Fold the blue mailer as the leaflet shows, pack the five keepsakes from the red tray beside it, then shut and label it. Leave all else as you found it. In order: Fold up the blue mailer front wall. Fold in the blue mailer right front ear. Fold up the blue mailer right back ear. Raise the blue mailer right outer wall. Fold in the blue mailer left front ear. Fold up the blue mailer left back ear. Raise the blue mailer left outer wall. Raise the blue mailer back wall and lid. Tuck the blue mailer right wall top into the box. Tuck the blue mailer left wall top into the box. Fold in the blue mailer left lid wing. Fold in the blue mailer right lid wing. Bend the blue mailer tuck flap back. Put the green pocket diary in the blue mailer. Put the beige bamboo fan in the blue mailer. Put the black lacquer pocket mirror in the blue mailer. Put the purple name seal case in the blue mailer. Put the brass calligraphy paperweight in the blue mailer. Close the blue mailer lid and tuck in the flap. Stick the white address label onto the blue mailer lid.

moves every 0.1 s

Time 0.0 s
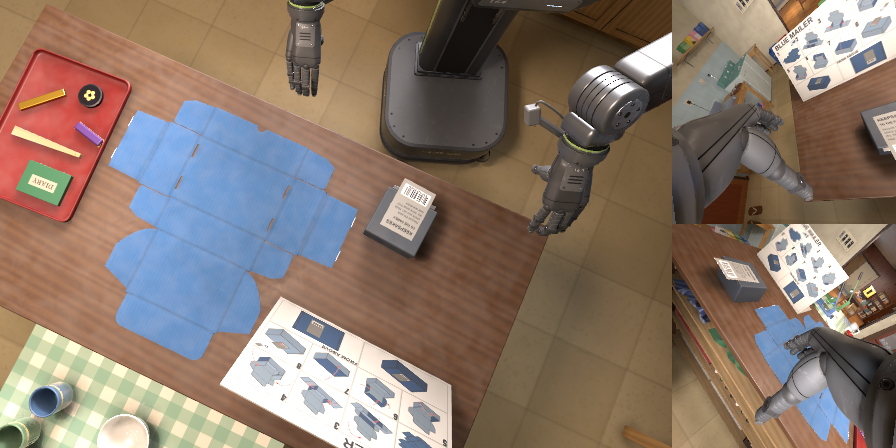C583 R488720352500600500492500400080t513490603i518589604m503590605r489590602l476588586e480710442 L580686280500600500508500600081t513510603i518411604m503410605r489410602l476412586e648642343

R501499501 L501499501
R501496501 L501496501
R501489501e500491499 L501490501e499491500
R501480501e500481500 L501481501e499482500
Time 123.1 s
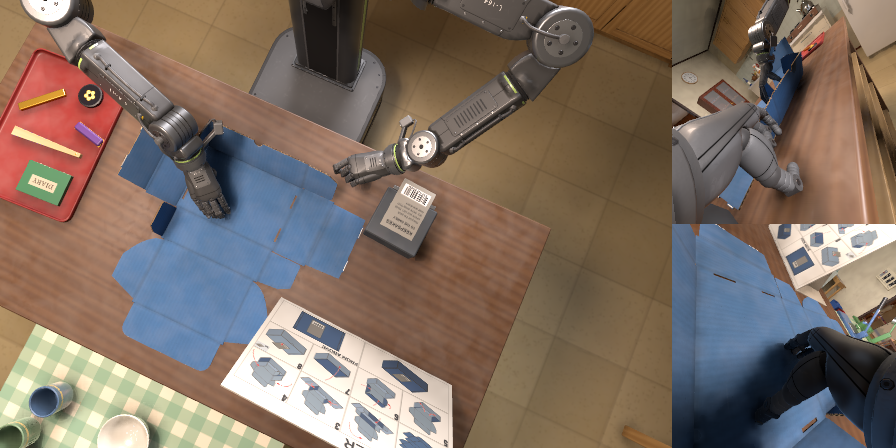C583 R433760297501600498535498406080t513489603i518589604m503591604r490590602l477588586e373697371 L507758309466594494593534515030t513490594i513431594m505463562r492466555l482467550e593685350

R498512503m501498502
hold
Rm501497503
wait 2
Rm501496503
Rm502495503 L499500499
L498500498
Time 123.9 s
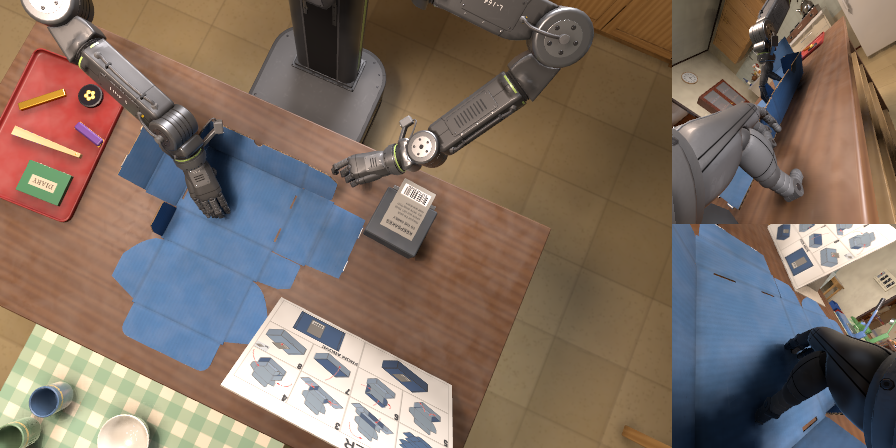C583 R432760297501600497535497406080t513489603i518589604m503592604r490590602l477588586e372697372 L507758309466594494593534515039t512496596i512425597m505463562r492466556l482467550e593686350

R499512502m501494503
L498500499
Rm501494503
hold
Rt500501500m501494503
Rm501493503
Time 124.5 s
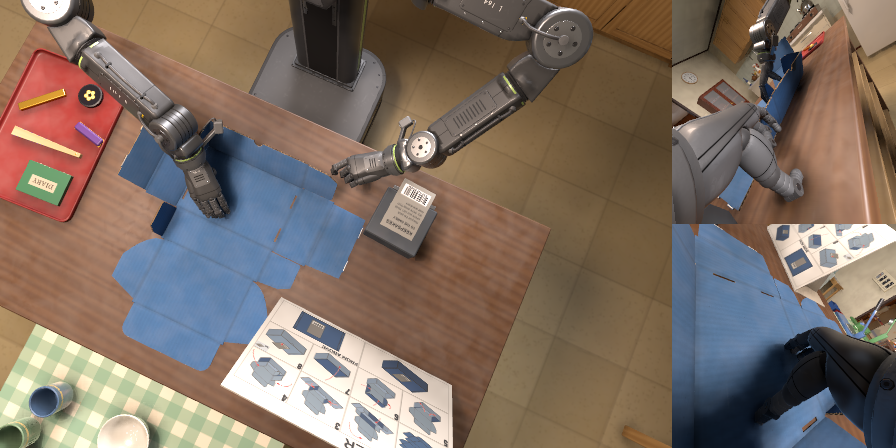C583 R432760297501600497535497406080t513489603i518589604m503591605r490590602l477588586e372697372 L507758309466594494593534515039t512496596i512425597m505463562r492466556l482467550e593686349

L496498494
L492495485500498500500
L488492477501494500500
Rm501492503 L486491473502488500500
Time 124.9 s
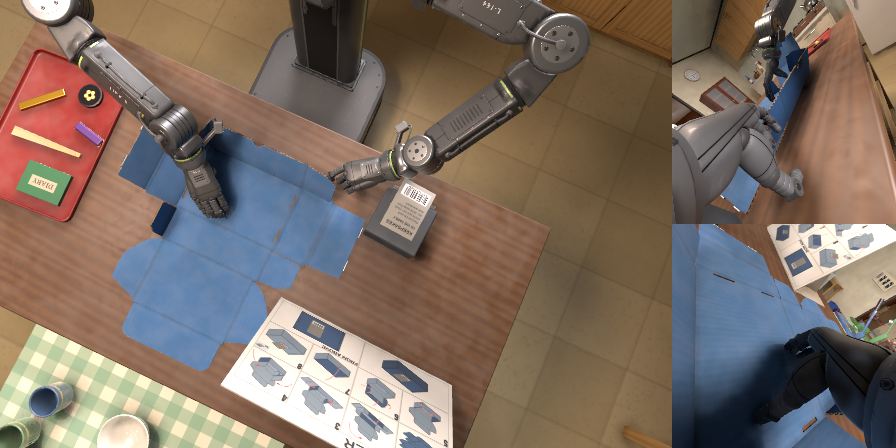C583 R432760297501600497535497406080t513489603i518589604m503591605r490590602l477588586e372697372 L504756304467594494592534519039t512496596i512426597m505463562r492466556l482467550e592686347

R499512502504500501500 L484490474503484501500
Rt500502500 L481490478504481502500
Rt500503501m501491503 L479491483506481503500
Rt500504501 L478492488508482504500
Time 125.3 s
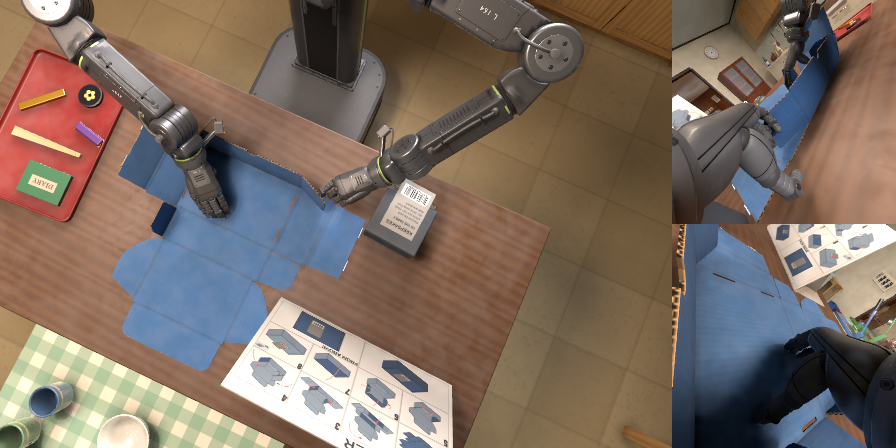C583 R432760297501600497535497406080t513488602i518589604m503591605r490590602l477588586e372697372 L498754297467594492586534539038t512496596i513427597m505463562r492466556l482467550e590688343

Rt500505501 L477493493509483506500
Rt500506501m501491503 L475493498510484507500
Rt500507502 L473493501510484508500
Rt501507502m501490503 L471493505511484509500
